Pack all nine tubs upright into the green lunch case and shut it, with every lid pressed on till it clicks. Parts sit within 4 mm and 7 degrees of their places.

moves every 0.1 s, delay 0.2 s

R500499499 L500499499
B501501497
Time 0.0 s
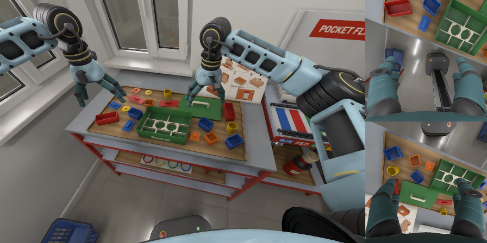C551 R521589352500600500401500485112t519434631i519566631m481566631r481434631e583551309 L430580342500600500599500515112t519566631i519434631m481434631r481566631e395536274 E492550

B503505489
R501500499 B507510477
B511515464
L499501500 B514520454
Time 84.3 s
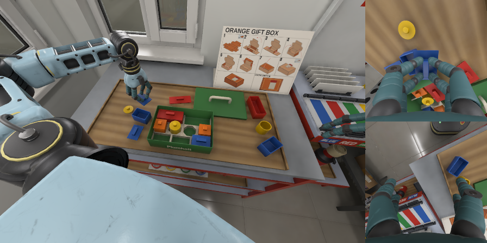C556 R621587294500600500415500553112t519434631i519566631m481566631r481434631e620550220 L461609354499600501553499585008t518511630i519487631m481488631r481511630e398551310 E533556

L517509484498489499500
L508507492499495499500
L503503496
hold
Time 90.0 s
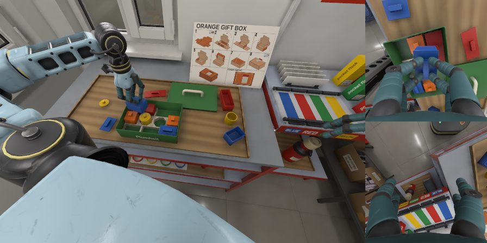C556 R621587294500600500415500553112t519434631i519566631m481566631r481434631e620550220 L451601348500600499537501593007t518511630i519488630m481488630r481512630e392548299 E533556

B509462499
B506474499
B503487499
hold
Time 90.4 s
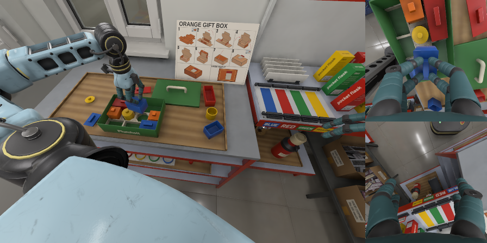C556 R620587294499600500415500553112t519434631i519566631m481566631r481434631e618550220 L450601348499600500537501593007t518511630i519488630m481488630r481512630e389548300 E532556

hold
hold
hold
hold
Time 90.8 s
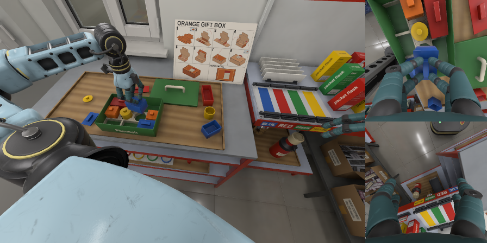C556 R621587294500600500415500553112t519434631i519566631m481566631r481434631e621550219 L451601347500600499537501593007t518511630i519488630m481488630r481512630e393548299 E533556

hold
hold
hold
L494499497500499500500
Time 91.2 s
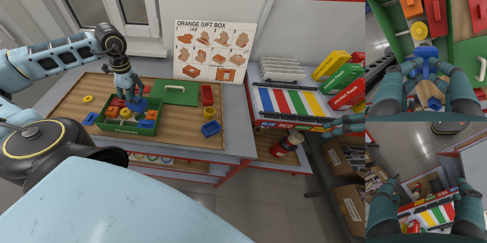C556 R621587294500600500415500553112t519434631i519566631m481566631r481434631e620550220 L451601348500600499537501593007t518511630i519488630m481488630r481512630e392548299 E533556

L487498494500497500500
L474497490500494500500
L461496486500491500500
L447495482500489500500
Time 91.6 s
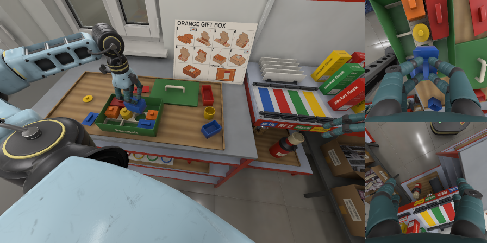C556 R621587294500600500415500553112t519434631i519566631m481566631r481434631e620550219 L446601346500600499534501594007t518511630i519488630m481488630r481512630e390547296 E533556

L439496479500487500500
L439498478500487501500e489493443
L445501480500488501500e493498450
L460505485500491501500e497498465
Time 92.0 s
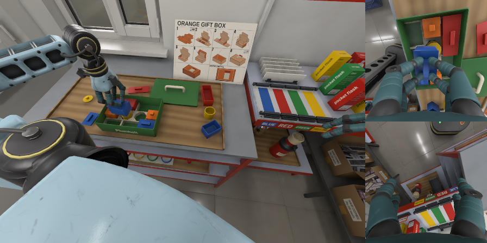C556 R621587294500600500415500553112t519434631i519566631m481566631r481434631e620550220 L427600340500600500520500598007t518511630i519488630m481488630r481512630e386544278 E533556

L474508490e499500479
L487507495500497501500e500498491
Le500499497
hold
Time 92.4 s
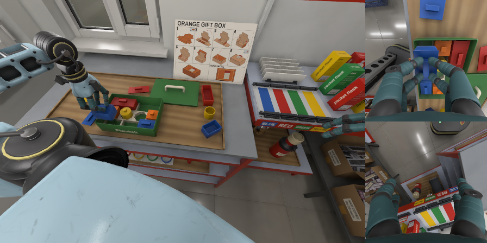C556 R621587294500600500415500553112t519434631i519566631m481566631r481434631e620550220 L419602337500600500514500599007t518511630i519488630m481488630r481512630e385544269 E533556

hold
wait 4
L499506498
L499514498
L499527497500500499500
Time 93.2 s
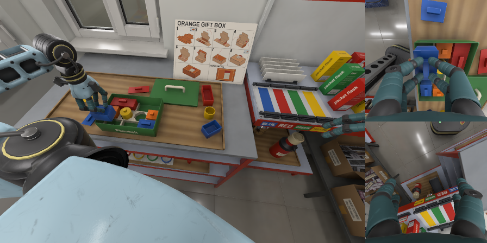C556 R621587294500600500415500553112t519434631i519566631m481566631r481434631e620550220 L418603337499600500513501599007t518511630i519488630m481488630r481512630e385544268 E533556

L499536498
L499537498e500504506
L500533498
L500526498
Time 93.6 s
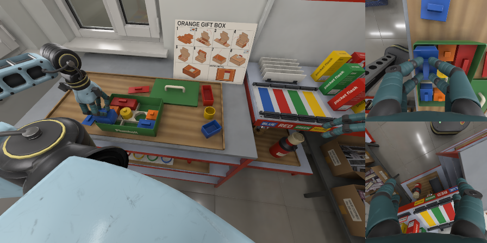C556 R621587294500600500415500553112t519434631i519566631m481566631r481434631e620550220 L418613336500600499513501599007t518511630i519488630m481488630r481512630e385543269 E533556

L500520498
L500512499
L500506499
hold
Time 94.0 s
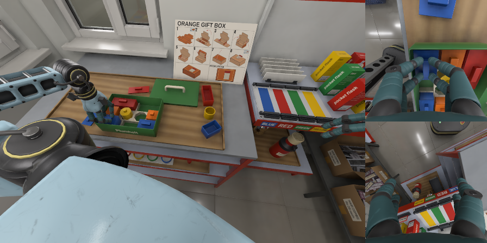C556 R621587294500600500415500553112t519434631i519566631m481566631r481434631e620550220 L418621336500600499513501599007t518511630i519488630m481488630r481512630e385544271 E533556

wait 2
L500499499t500493497i500510496m500510496r500490496
L500499500t500499500i500499500m500499500r500499500
L500498500t500502500i500498500m500498500r500502500
L500496500t500504500i500496500m500496500r500504500
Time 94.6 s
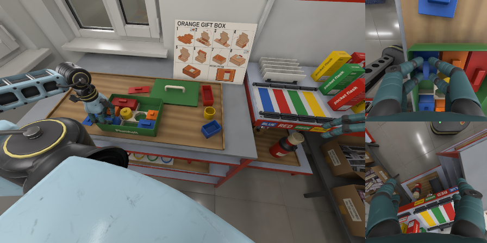C556 R621587294500600500415500553112t519434631i519566631m481566631r481434631e620550220 L418621336500600499513501599009t518511631i519487631m481487631r481512630e385544271 E533556

L499491501t500509500i500493500m500493500r500508500
L496486504t500509500i500493500m500493500r500508500
L486482514500498500500t500506500i500495500m500495500r500505500
L474481526500497500500t500502500i500498500
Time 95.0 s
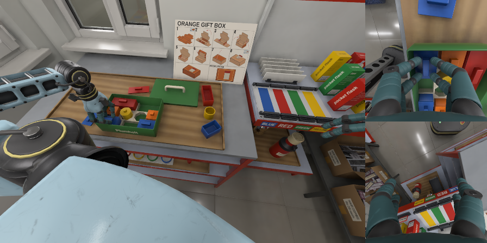C556 R621587294500600500415500553112t519434631i519566631m481566631r481434631e620550220 L418619337500600500513500599023t518519631i519481631m481481631r481519631e385544271 E533556

L462485539501495500500e501505518
L453492547501494500500e503509529
L448498552501493500500
L446502554501493500500
